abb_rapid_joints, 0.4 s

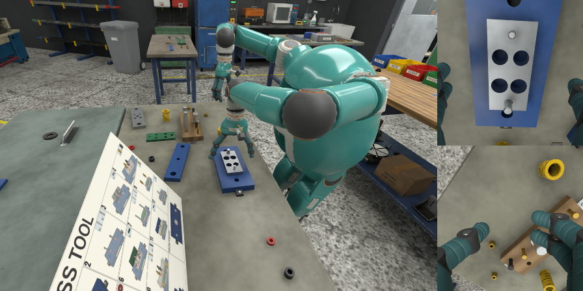R joints 94 72 -62 129 104 -93 34, 344 -180 169, 0 0 -100, 71 71 0, 45, tips 0 -32 146, 12 31 147, -12 30 146. L joints 99 58 -85 123 -88 78 86, 369 116 72, 1 1 -100, 100 0 1, 126, tips 0 74 146, 12 -72 147, -12 -73 147. Torso joints 472. Base. Camera 552 735 553, -17 -80 -57, -98 19 3
T_ROB_R: MoveAbsJ [93.6,71.9,-62.4,129.1,104.3,-93.1,34.3], vmax, fine, tool0;
T_ROB_R: g_MoveTo 44.7;
T_ROB_R: Set_thumb [0.0,-31.5,145.6];
T_ROB_R: Set_index [11.5,30.7,146.6];
T_ROB_R: Set_middle [-11.5,29.9,146.4];
T_ROB_L: MoveAbsJ [98.8,57.8,-84.7,122.9,-88.3,77.7,85.8], vmax, fine, tool0;
T_ROB_L: g_MoveTo 126.1;
T_ROB_L: Set_thumb [0.0,73.7,146.0];
T_ROB_L: Set_index [11.5,-71.9,147.3];
T_ROB_L: Set_middle [-11.5,-73.1,147.0];
Set_torso [471.7];
Set_base [0.0,0.0,0.0];

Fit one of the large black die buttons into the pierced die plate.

T_ROB_R: MoveAbsJ [93.7,71.8,-62.4,129.2,104.4,-93.1,34.4], vmax, fine, tool0;
T_ROB_R: g_MoveTo 44.8;
T_ROB_R: Set_thumb [0.0,-31.6,146.0];
T_ROB_R: Set_index [11.5,30.6,146.6];
T_ROB_R: Set_middle [-11.5,29.4,146.2];
T_ROB_L: MoveAbsJ [99.3,60.7,-83.8,124.2,-86.8,78.4,84.3], vmax, fine, tool0;
T_ROB_L: g_MoveTo 114.2;
T_ROB_L: Set_thumb [0.0,63.4,145.6];
T_ROB_L: Set_index [11.5,-62.4,146.9];
T_ROB_L: Set_middle [-11.5,-62.1,146.7];
Set_base [-0.2,-0.1,0.0];
